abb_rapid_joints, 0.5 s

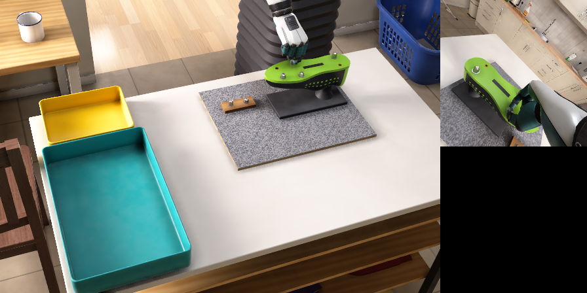R joints 23 27 100 29 -85 0, 532 -360 1011, -1 0 -100, 100 9 0, 0, tips 15 36 123, 16 58 125, 6 44 67, -9 40 59, -21 39 54. Torso joints 442. Base. Camera 1706 -1241 2097, -62 34 -71, 45 89 4
MoveAbsJ [22.6,26.6,100.1,29.0,-84.6,0.0], vmax, fine, tool0;
g_MoveTo 0.3;
Set_thumb [14.7,35.8,123.4];
Set_index [16.5,57.7,124.7];
Set_middle [6.4,44.4,67.1];
Set_ring [-9.5,40.0,59.2];
Set_little [-21.0,39.5,54.0];
Set_torso [442.4];
Set_base [0.0,0.0,0.0];

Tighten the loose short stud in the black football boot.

MoveAbsJ [29.3,6.8,89.2,-23.9,-95.7,48.4], vmax, fine, tool0;
g_MoveTo 0.0;
Set_thumb [16.7,46.0,120.2];
Set_index [18.0,46.6,120.7];
Set_middle [6.5,45.5,62.2];
Set_ring [-9.9,41.4,56.5];
Set_little [-21.1,40.9,51.9];
Set_base [-0.1,0.0,0.0];
